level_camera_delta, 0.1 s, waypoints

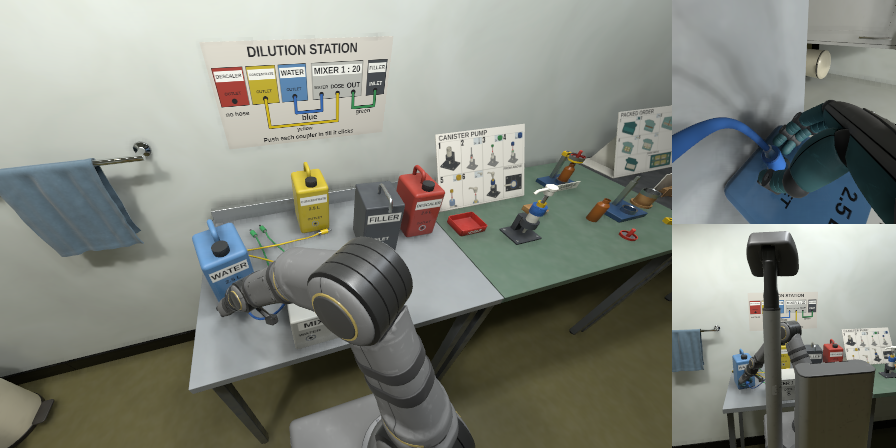R -254 611 394, 1 71 71, -90 31 -31, 28, tips 13 18 104, 19 59 105, 6 59 105. Base. Camera 658, 0 65 76, 100 0 0

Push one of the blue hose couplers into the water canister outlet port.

R502500500489494494499t500500500i500501500m500500500 B500499500
